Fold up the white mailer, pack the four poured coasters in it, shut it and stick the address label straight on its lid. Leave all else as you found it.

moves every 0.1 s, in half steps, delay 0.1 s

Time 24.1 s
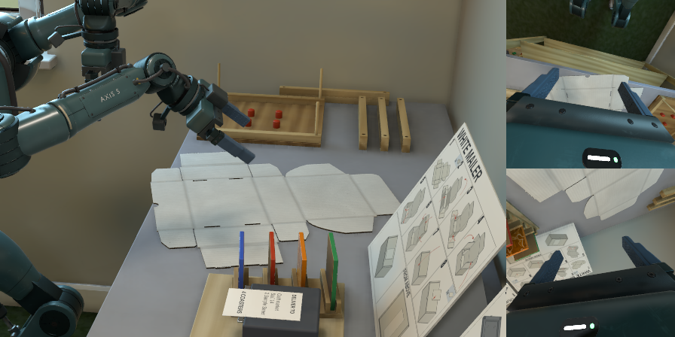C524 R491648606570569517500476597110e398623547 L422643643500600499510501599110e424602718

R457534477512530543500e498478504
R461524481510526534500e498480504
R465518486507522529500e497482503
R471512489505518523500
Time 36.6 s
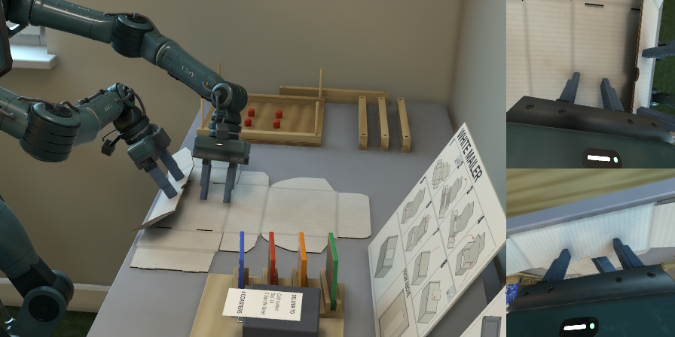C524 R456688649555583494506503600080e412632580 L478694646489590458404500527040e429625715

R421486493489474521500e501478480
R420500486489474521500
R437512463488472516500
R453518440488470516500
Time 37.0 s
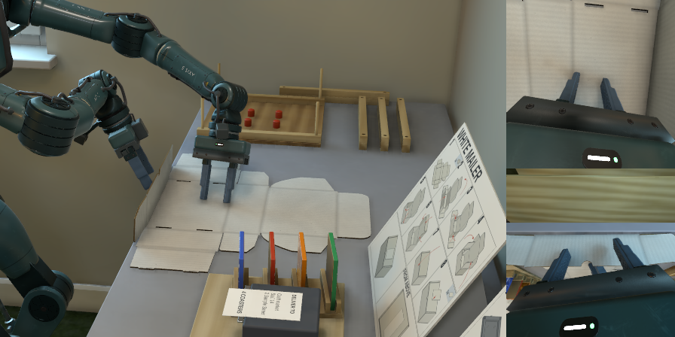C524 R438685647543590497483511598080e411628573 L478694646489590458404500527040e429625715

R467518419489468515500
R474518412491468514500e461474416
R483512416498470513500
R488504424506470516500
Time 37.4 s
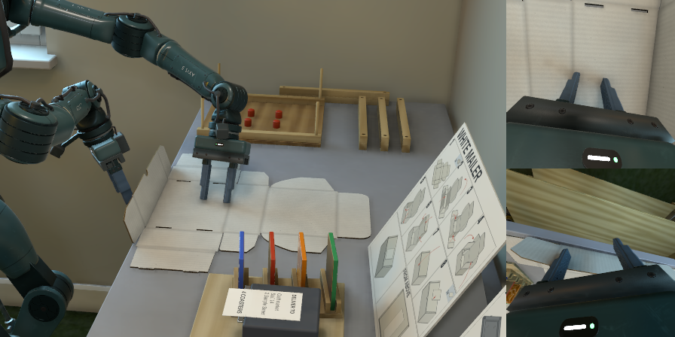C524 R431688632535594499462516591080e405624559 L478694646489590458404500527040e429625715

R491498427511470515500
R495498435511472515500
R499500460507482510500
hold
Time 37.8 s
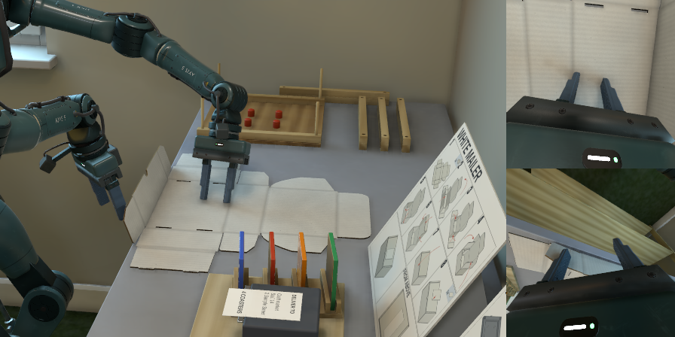C524 R428688617524597511442505581080e392619542 L478694646489590458404500527040e429625715

hold
R506504500500500500500
hold
hold
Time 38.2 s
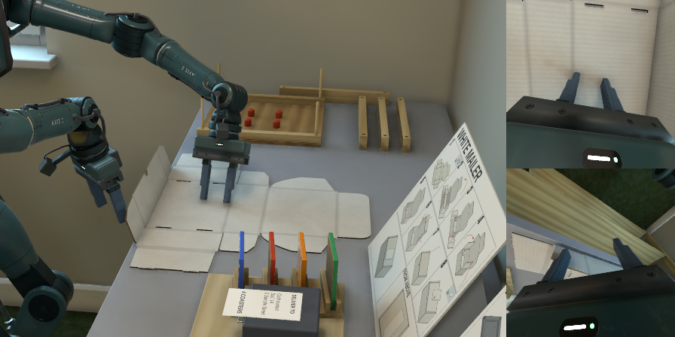C524 R428687616522597513440503580080e390618540 L478694646489590458404500527040e429625715

hold
hold
R504504499
R507508499
R509508498
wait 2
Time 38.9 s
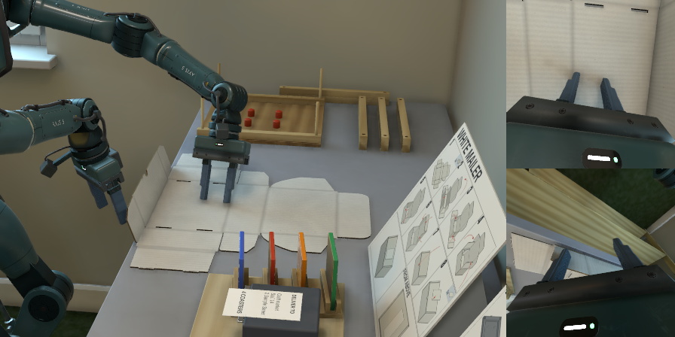C524 R428688616522597513440503580080e390618540 L478694646489590458404500527040e429625715

R526500487494486497500
R548496478492470494500
R554494488492464494500e513478505
R552494501492464494500
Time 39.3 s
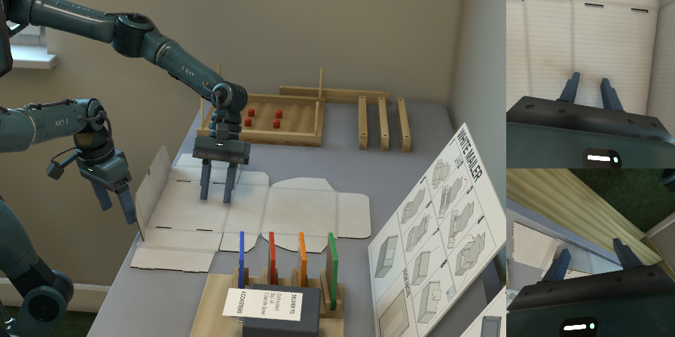C524 R434687613523596512429508570080e391616541 L478694646489590458404500527040e429625715

R545494513492464494500
R534498520490464495500
R526500528490464495500
R518502529490464495500
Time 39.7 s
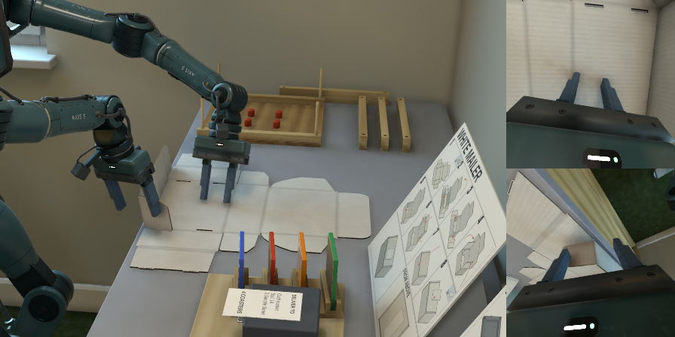C524 R442686616524596512413515548080e397614546 L478694646489590458404500527040e429625715

R510504529492466494500
R503506527492466494500
R496508528492464497500
R493508525492466497500
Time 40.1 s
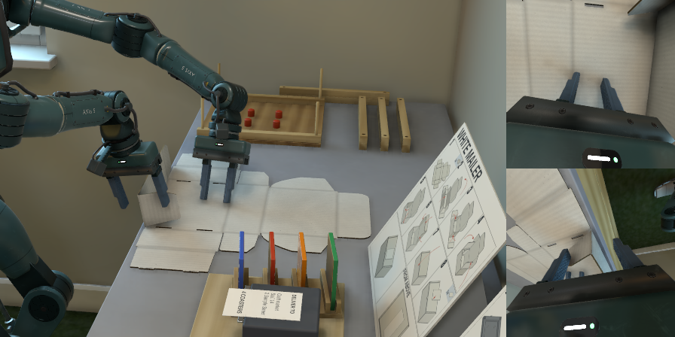C524 R443686622525596512405522522080e401614550 L478694646489590458404500527040e429625715

R495508515496478498500
hold
hold
R503504500499500501460
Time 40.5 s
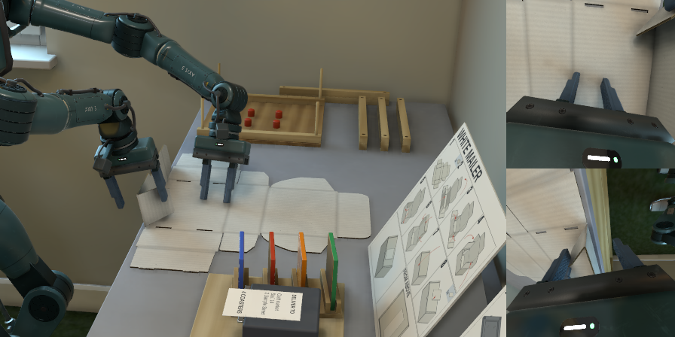C524 R441687625524596512403523509080e402614551 L478694646489590458404500527040e429625715

R504504502500500503460e505492506
R507506505500500503460
R508506503500500503460
R507506505501500504460
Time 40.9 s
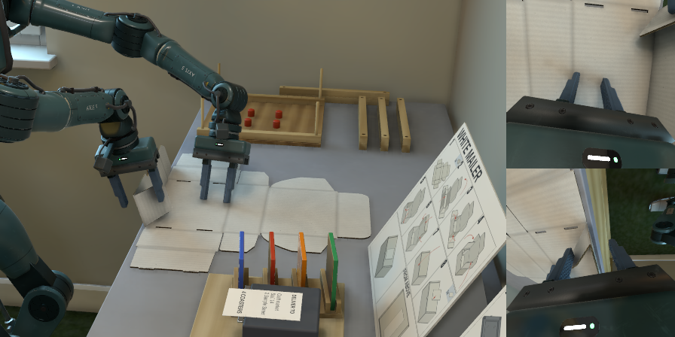C524 R442687626524596512403523509056e403613552 L478694646489590458404500527040e429625715

R507504505503500503460
R507504505501500501460
R508506503500500503466
R508506503 L501534501
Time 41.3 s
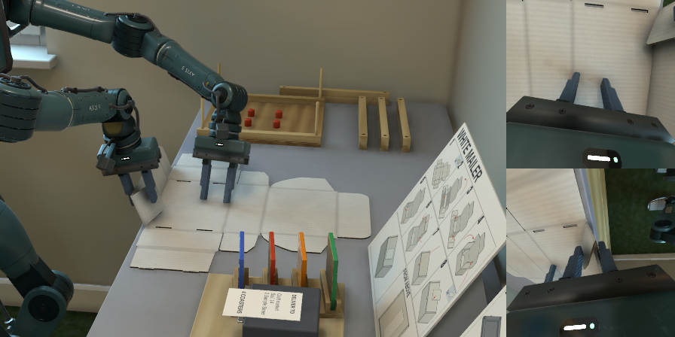C524 R442687627522597513403521509025e403613553 L478694646489590458404500527040e429625715

R507504505500500503500 L500526503
R507504505 L500510506
R505504506 L498472513
L495434518
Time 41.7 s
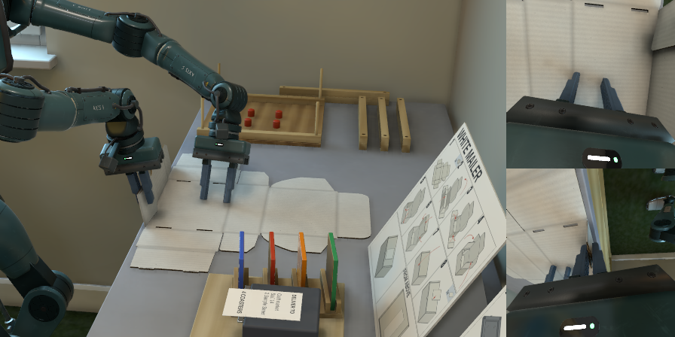C524 R443687627520597512402519509008e404613554 L478694647489590459404500527040e429624718

R501504501500500500500 L498436513
L498472504
L501496501
L501500501
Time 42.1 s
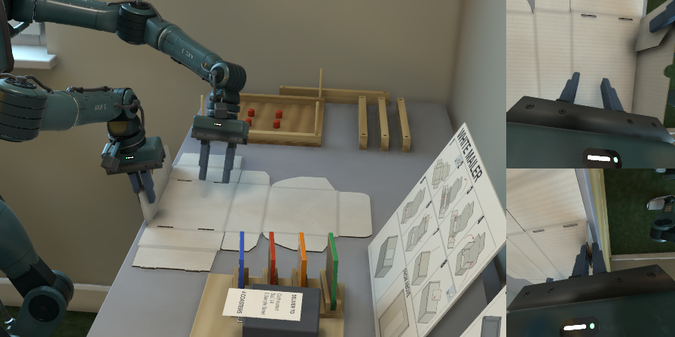C524 R443687628521597512402520509008e404613554 L477684649489591459404500527040e430619722

hold
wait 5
L500504500
hold
hold
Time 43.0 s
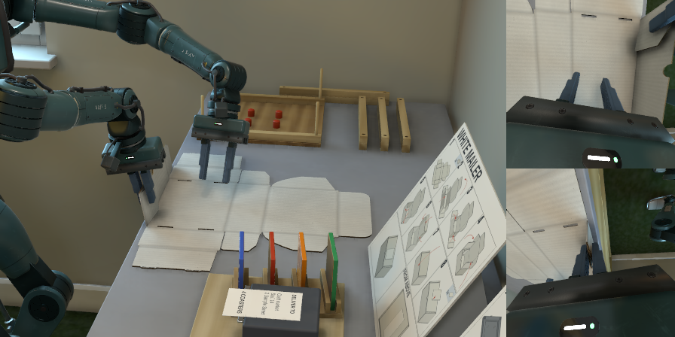C524 R443687628521597512402520510008e404613554 L477684649489591459404500527040e430619722

hold
L494480541502496496460
L485462581505492490500
L475458601505490487500
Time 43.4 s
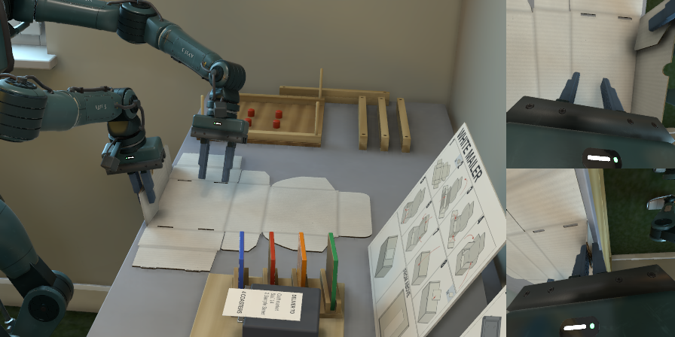C524 R443687628521597512402519510008e404613554 L476681655492591460403502525032e428616733

L466464596505490487500
L457472593505488487500
L451482585505488487500e446468601
L444490570505488487500
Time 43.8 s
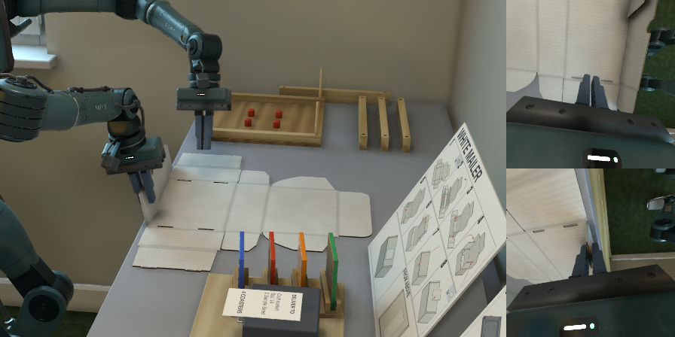C524 R443687628521597512402520510008e404613554 L469674673503593463402510518000e421611752

L435494556506488486500
L423504543505492490500
L415516531503496494500
L428536519501498499500
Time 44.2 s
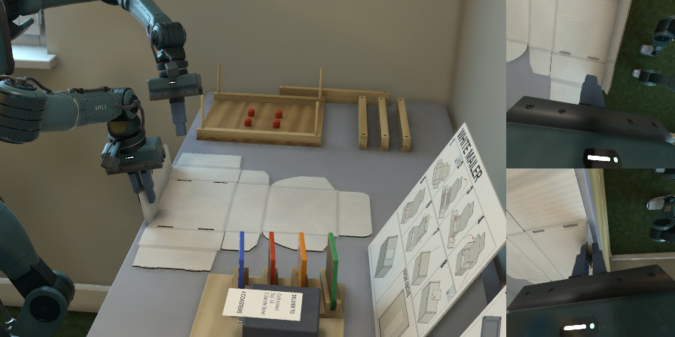C524 R443687628521597512402520509008e404614554 L452673687516593467403520510000e407607770

L451550509
L491552502
L529540496
L556516487e531504469
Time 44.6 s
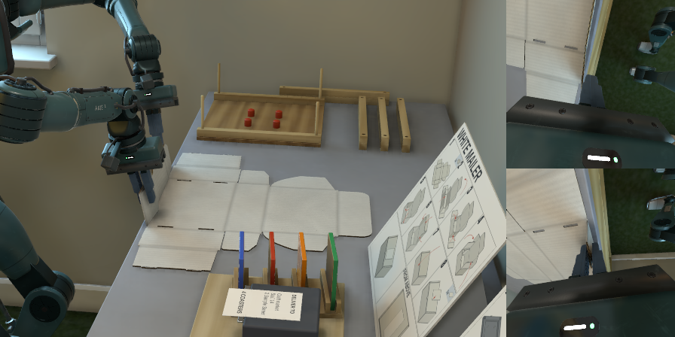C524 R443687628521597512402520509008e404614554 L445682689516593467403520509000e405611772

L570496479e537492464
L565488462
L549490447
L524492432
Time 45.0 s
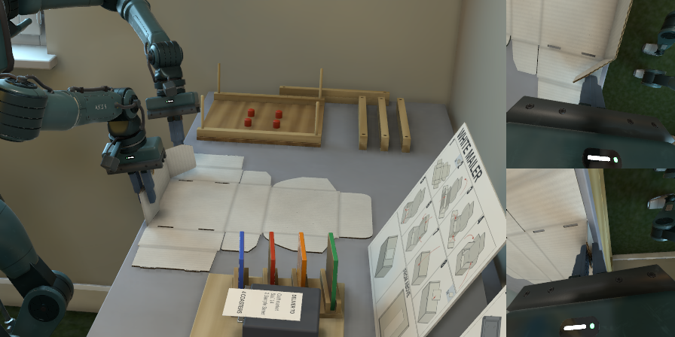C524 R444687628521597512403520511008e404613554 L458683684516593467402520510000e413610764

L504496424
L479504427
L462508440
L451510455499500499500
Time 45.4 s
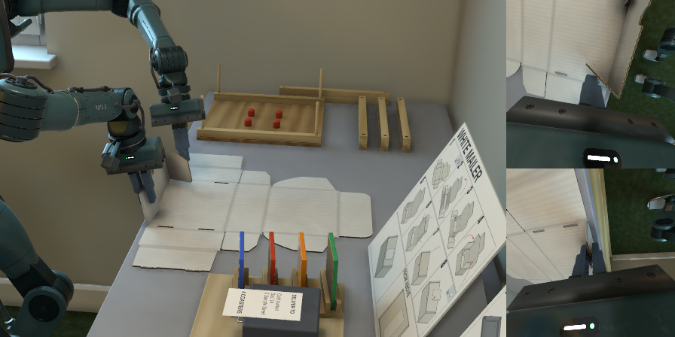C524 R444687628521597512403520510008e404613554 L459682669516593468402520510000e421612753

L452510471
L468506486
hold
L493506498
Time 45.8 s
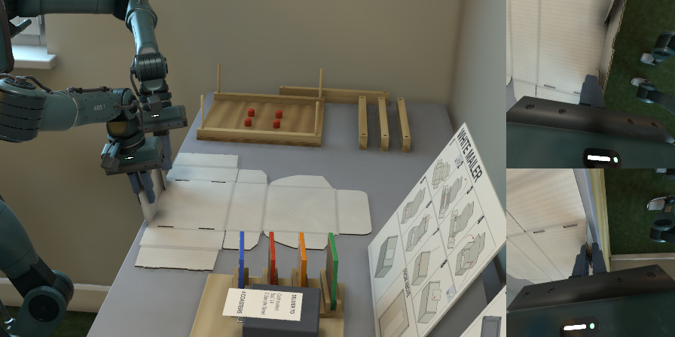C524 R443687628521597513402520508008e404613554 L450684663517593467403521509000e422613750

hold
L494506500
hold
L494504503
hold
L494504505
hold
L495506507
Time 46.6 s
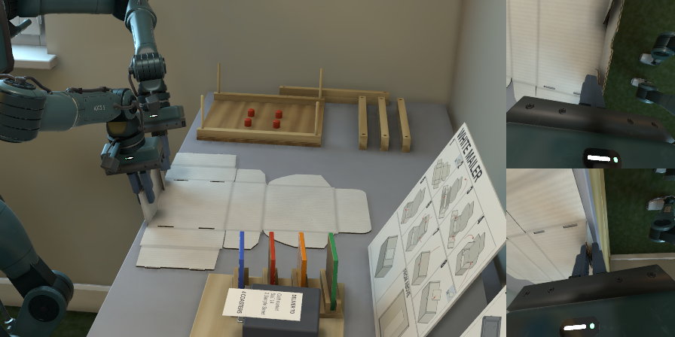C524 R443687628521597513402520508008e404613554 L450684663517593467403521509000e422613751

L502504511
L530498518
L560492527e500486503
L557490551
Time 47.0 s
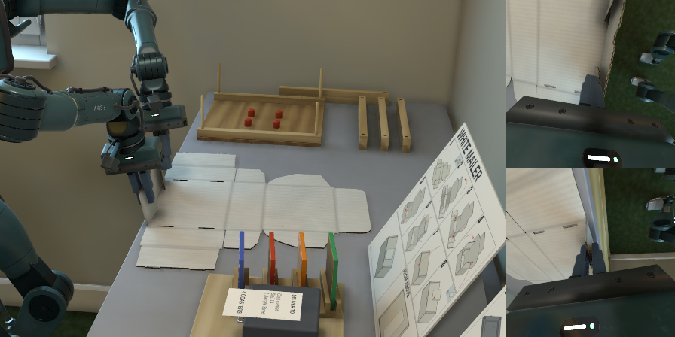C524 R443687628520597513402519508008e404613554 L454683665516593467403521509000e421612751

L537494577
R501500499 L536498581
R501494499 L549498566499500501500
R501484499 L573498547497500500500
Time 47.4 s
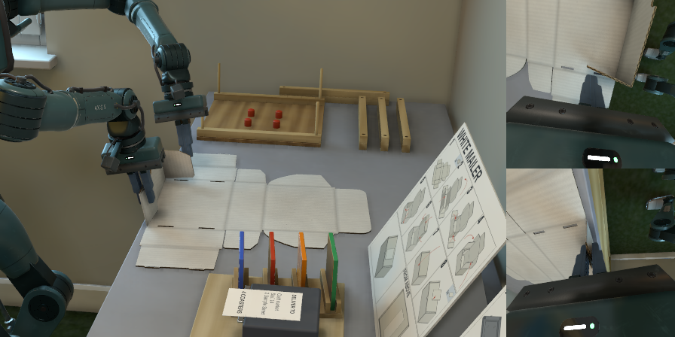C524 R443687628520597513402519509008e404613554 L464682680517593467403521509000e416611760

R501476501 L594498538497502500500
R500472500 L602500532497502500500
R500470500 L600504533497500500500
R500476500 L596514534
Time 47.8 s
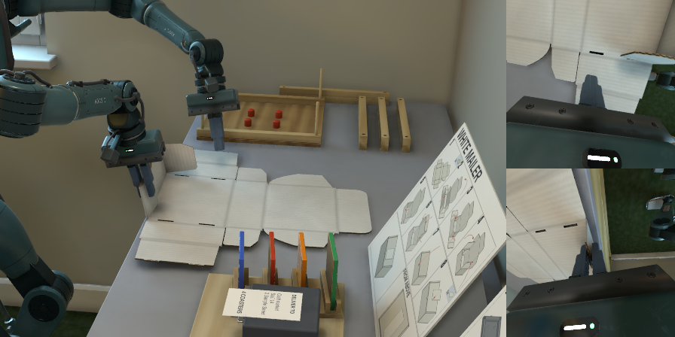C524 R443682628521597512402519509008e404610554 L484682688516592464403520509000e420614753

R500484500 L585522534
R500492500 L551518521
hold
hold
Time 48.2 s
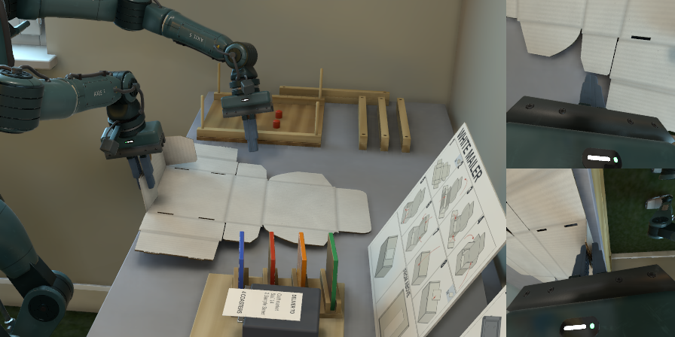C524 R444679628520597512402519509008e404609553 L499685694516592464403521509000e424618745

hold
hold
hold
R499498501
R499496501 L500498500
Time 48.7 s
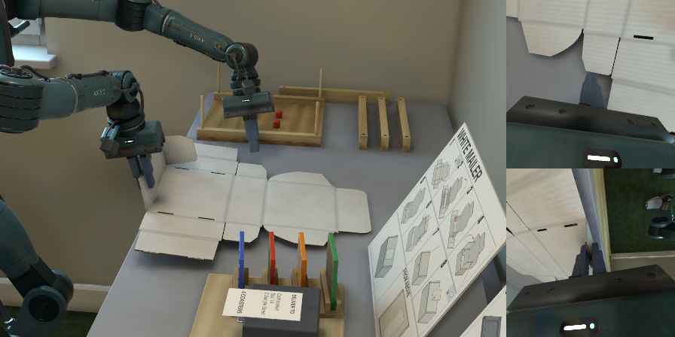C524 R443679628520597512402519509008e404609553 L499685694516592464403521509000e424618745

R499496501
hold
hold
L500504500
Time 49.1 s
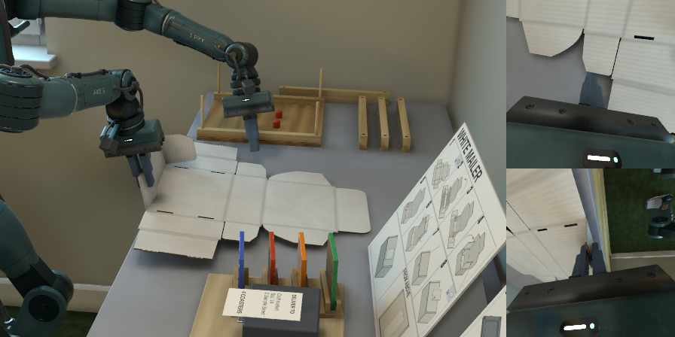C524 R443678628521597512402519510008e404609553 L499685694517592464403521509000e424617745

L493524504500498500500
L487546504500496500500
L490546498500496500500
L495534486
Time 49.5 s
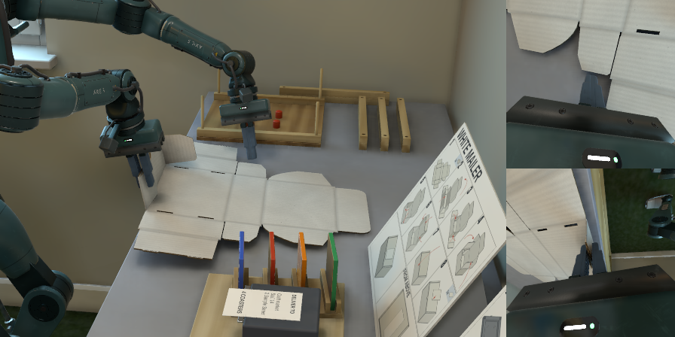C524 R443678628521597512402519510008e404609553 L497692694517592464402521507000e423621746

R499500499501498501500 L498514477
L498496474
L497468476500500500500
L494446478503500500500
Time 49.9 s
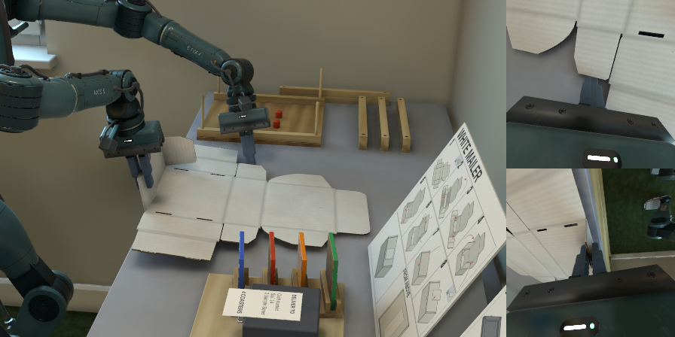C524 R443679627519598511402518510008e404609553 L497691691518592465402521506000e424620744

L496442469508500500500e513454491
L496452457513498499500e518458475
R501502504 L497462446518498499500
R501506504 L497474443521496500500
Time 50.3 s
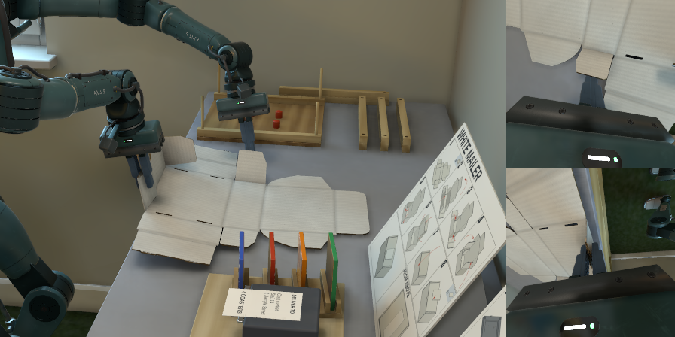C524 R443679628520597512402519510008e404609553 L496681683519595475402521507000e427612740

R500516503 L496488442518496499500
R500528500 L494502443513498499500
R500536500e503510506 L493518444
R500536500 L493528447501500499500
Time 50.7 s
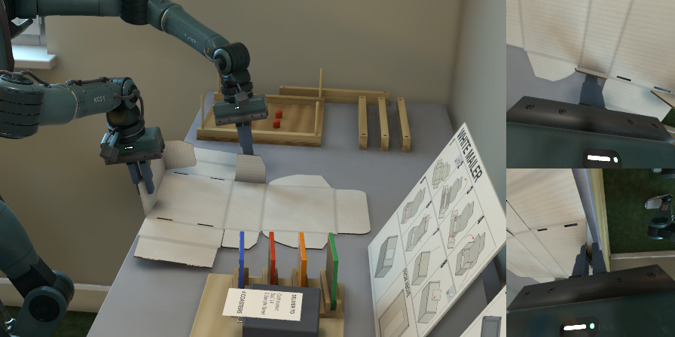C524 R443684628520597513402519509008e404612554 L495681670519597485402520507000e430610727

R500524500 L492538453
R500512500 L495546459503498500500
R500502500 L497550467507498499500
L498546474509500498500
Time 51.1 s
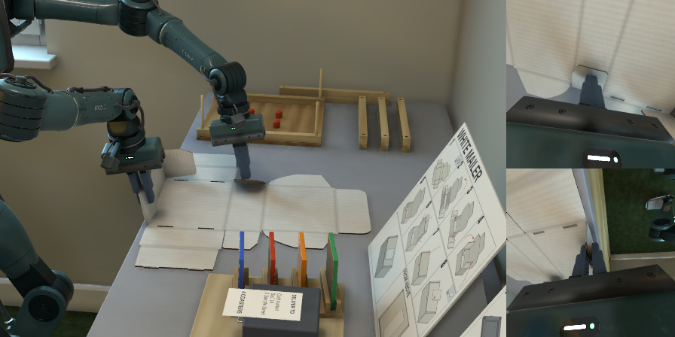C524 R443687628520597513402519509008e404613554 L494691661520597488402521507000e431615717

L499528487
hold
hold
R503500500499500501540 L499510499500500500500
R507496499499500501540 L500510497500500497500
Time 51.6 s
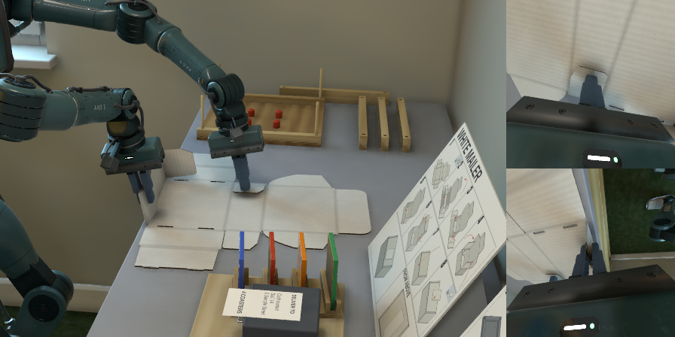C524 R443687628520597513402519509008e404613554 L494693660521597490403521507000e431617714

R511484498500500500540 L500512497500500494500
R511470498500500500540 L501512499497500494500
R511448498500500503540 L503512500499500496500
R514434501500498506540 L503512500500500494500
